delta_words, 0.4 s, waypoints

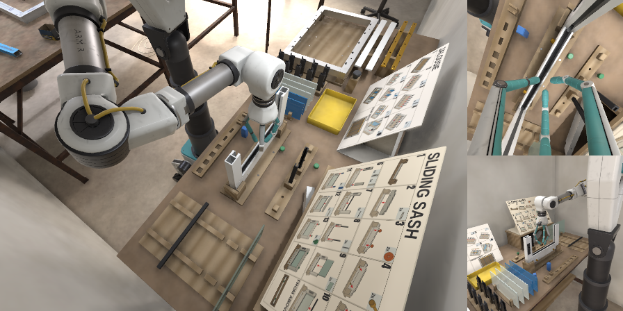R 49 647 429, 1 100 0, 83 0 -56, 26, tips 0 -20 200, 16 10 199, -17 10 200. Base. Camera 1590, -6 86 51, 100 7 0

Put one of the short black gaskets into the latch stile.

R right 132 up 69 near 48 ccw 1 close 1t500500500i500500500m500500500 B500500500
